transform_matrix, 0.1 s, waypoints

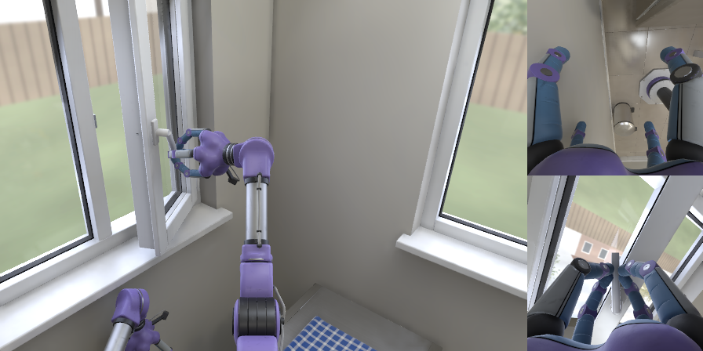R 848 -59 1598, 53 82 -20, -76 57 32, 11, tips 0 -16 176, 16 5 176, 7 15 175, -11 -7 173. L 715 86 892, 0 0 -100, 0 -100 0, 195, tips 0 110 179, 110 0 179, 0 -110 179, -110 0 179. Camera -276 -225 2080, 89 -7 -44, -6 -100 3
right matrix: -0.379 -0.759 0.530 0.848 0.023 0.565 0.825 -0.059 -0.925 0.325 -0.197 1.598; gripper: 0.011; thumb: 0.000 -0.016 0.176; index: 0.016 0.005 0.176; middle: 0.007 0.015 0.175; ring: -0.011 -0.007 0.173
left matrix: 1.000 0.001 0.000 0.715 0.001 -1.000 -0.001 0.086 0.000 0.001 -1.000 0.892; gripper: 0.195; thumb: 0.000 0.110 0.179; index: 0.110 0.000 0.179; middle: 0.000 -0.110 0.179; ring: -0.110 0.000 0.179

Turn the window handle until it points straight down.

right matrix: -0.539 -0.691 0.482 0.833 0.051 0.544 0.837 -0.055 -0.841 0.476 -0.258 1.592; gripper: 0.000; thumb: 0.000 0.009 0.158; index: -0.021 0.000 0.146; middle: 0.000 -0.021 0.147; ring: 0.020 0.000 0.148
left matrix: 1.000 0.001 0.000 0.714 0.001 -1.000 0.000 0.086 0.000 0.000 -1.000 0.892
